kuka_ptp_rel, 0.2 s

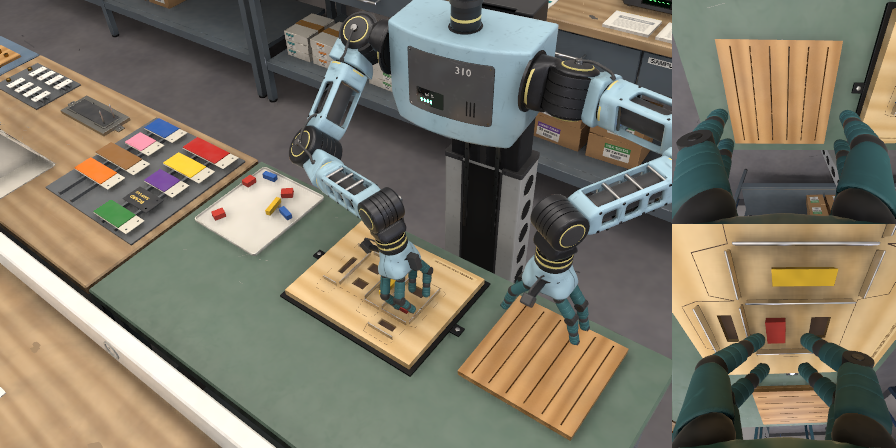R joints 51 5 -64 86 -126 90 72, 431 91 56, -1 26 -97, -100 7 3, 36, tips 19 -27 132, 19 25 131, -19 24 131, -19 -24 131. L joints 107 80 -109 114 -88 86 -61, 415 356 152, 0 -1 -100, -8 -100 1, 112, tips 18 66 131, 19 -66 131, -19 -66 131, -19 66 131. Torso joints 771. Base. Camera 1202 594 1124, -55 -48 -68, -58 81 -10

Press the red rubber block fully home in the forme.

R: PTP_REL {A1 -1.06, A2 -0.17, A3 0.48, A4 0.68, A5 -0.50, A6 0.68, A7 -0.02}
R: GRIP(34.1)
R: SET_thumb({thumb_x -0.1, thumb_y 1.9, thumb_z -0.9})
L: PTP_REL {A1 0.03, A2 -0.07, A3 0.03, A4 -0.11, A5 0.07, A6 0.07, A7 -0.04}
